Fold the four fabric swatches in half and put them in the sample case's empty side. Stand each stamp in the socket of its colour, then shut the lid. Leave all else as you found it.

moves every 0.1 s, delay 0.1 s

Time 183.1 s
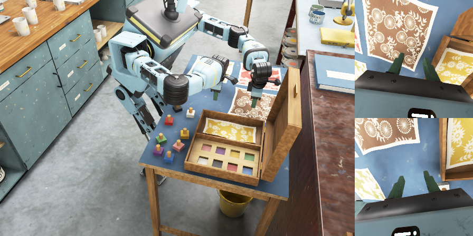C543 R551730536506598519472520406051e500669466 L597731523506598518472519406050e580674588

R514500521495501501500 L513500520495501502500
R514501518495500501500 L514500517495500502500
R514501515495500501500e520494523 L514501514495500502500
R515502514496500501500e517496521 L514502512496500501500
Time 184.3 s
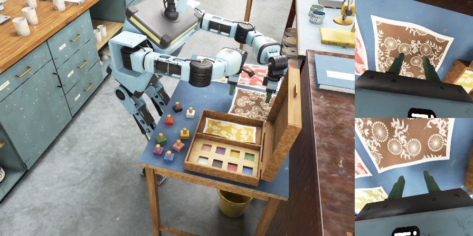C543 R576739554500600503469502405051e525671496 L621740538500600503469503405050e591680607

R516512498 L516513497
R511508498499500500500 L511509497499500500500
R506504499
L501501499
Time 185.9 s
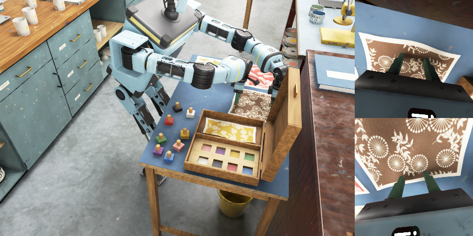C543 R583751552500600500468500405051e527678502 L628753538500600501468501405050e587686601

hold
L500500500
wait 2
R500501500 L500501500
R500502500 L500503500
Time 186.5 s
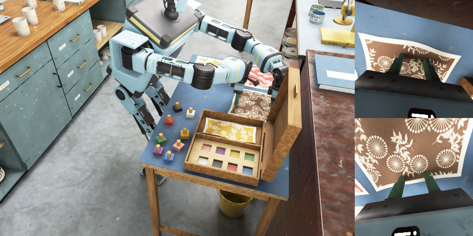C543 R583752552500600500468500405051e527679502 L628754538501600501468501405050e587687601

R500503500 L500504500
R500503500 L500503500
R500503500 L500503500
R500503500 L500504500
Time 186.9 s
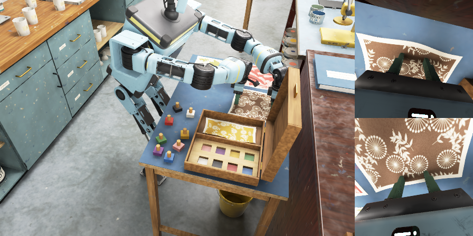C543 R583753552501600500468500405051e527679502 L628755538501600501468501405050e587687601

R500504500
hold
hold
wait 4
R500503500500501500495 L500503500500500501495
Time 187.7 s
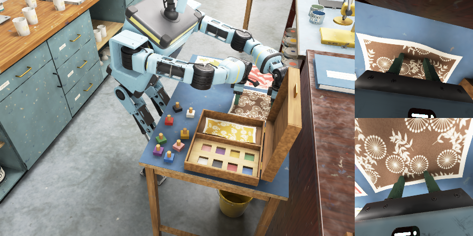C543 R583753552501600500468500405051e527680503 L628755538501600501468501405050e587687601

hold
R500503500500500500495 L500503500500500500495
hold
R500503500500500500495 L500504500500500500495
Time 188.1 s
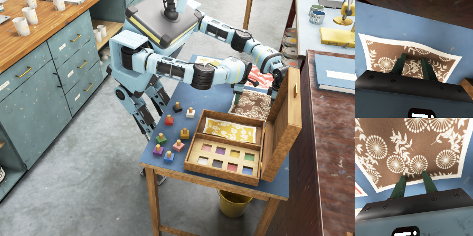C543 R583753552501600500468500405043e527680503 L628755538501600501468501405042e587687601

hold
R500503500500500500495 L500504500500500501495
hold
R500504500500500500495 L500503500500500500495
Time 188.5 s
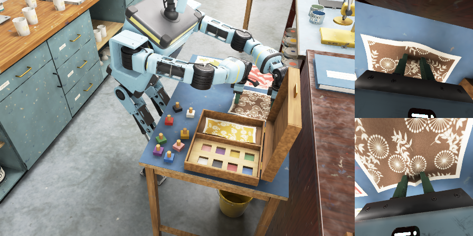C543 R583753552501600500468500405034e527680503 L628755538501600501468501405033e587687601

hold
R500503500500500501495 L500504499500500500495
hold
R500503500500500500495 L500504500500500501495
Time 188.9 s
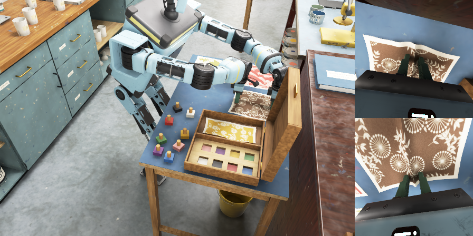C543 R583753552501600500468500405025e527680503 L628755538501600501468501405024e587687601

hold
R500504499500500500495 L500503500500500500495
hold
R500503499500500500495 L500504500500500500495
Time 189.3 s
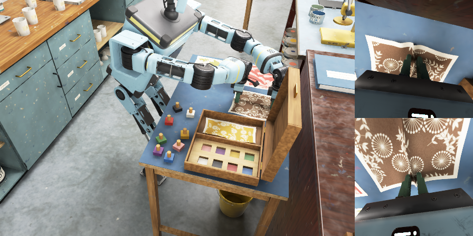C543 R583753552501600500468500405017e527680503 L628755538501600501468501405015e586687601

hold
R500503500500500500497 L500504500500500500497
hold
R500504500500500500497 L500504500500500501497
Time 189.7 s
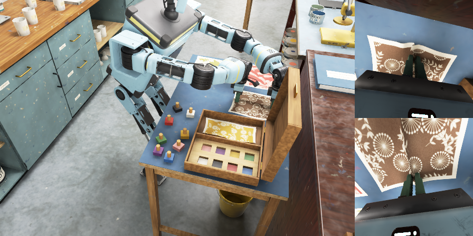C543 R583753552501600500468500405009e527680503 L628755538501600501468501405007e587687601

hold
R500503500500500501497
L500503500500500500500
hold
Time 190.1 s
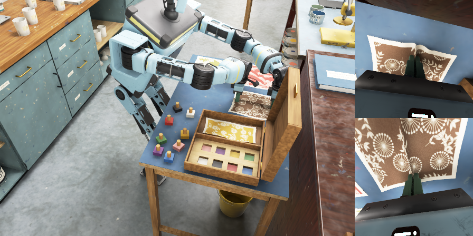C543 R583753552501600500468500405003e527680503 L628755538501600501468501405003e586687601

R500504500500499500505 L500504500
hold
R500503500500500500500
hold
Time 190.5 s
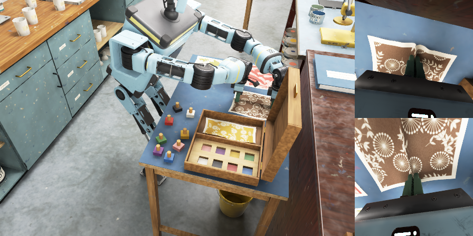C543 R583753552500600500468500405003e527680503 L628755538501600501468501405003e587687601

hold
R500504500
hold
R500503500
hold
hold
R500504500
L500503500
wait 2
R500500500 L500499500
R500495500 L500494500
R500488500 L500487500
R500482500 L500482500
R500481500 L500481500
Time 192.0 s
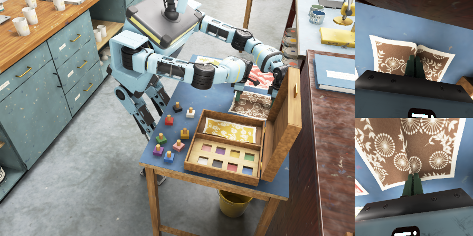C543 R583751552500600500468500405003e527678502 L628752538501600501468501405002e587686602

R500482500 L500482500
R500481500 L500482500
R499481500 L499482501
R498482500 L498481501
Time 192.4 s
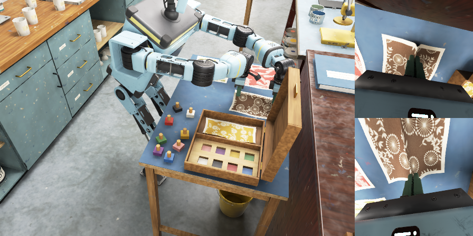C543 R583742552500600500468500405003e527674501 L628744538501600501468501405002e589682603

R496482502 L497481502
R495482503 L495481502
R494482502 L494481503
R492482503 L493482504500499500500
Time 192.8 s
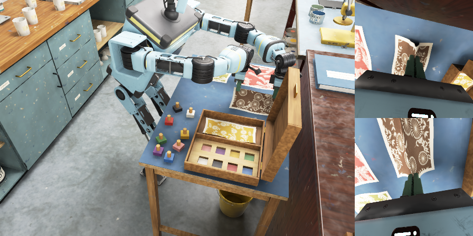C543 R582734553501600500468500405003e526669500 L627735538501600501468501405002e590678606

R492482503500499500500 L492483504
R491484503 L491484504
R491485503 L491485505
R491486504 L491486504
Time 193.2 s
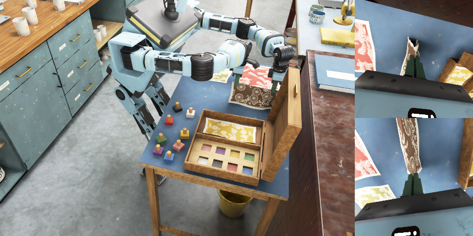C543 R578726554501600500469500405003e525665498 L623728540501600501469501405002e592674610

R490487504500499501500 L491487504
R489488504 L489488505501499500500
R488488504 L489488506
R487488505 L488488506500499501500
